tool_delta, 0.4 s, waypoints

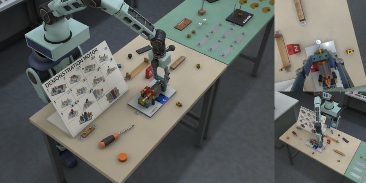R 125 1201 1310, 10 99 14, 79 1 -61, 59. Base. Camera 1301, 0 71 71, 100 0 0

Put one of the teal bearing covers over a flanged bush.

R500500503500500500490
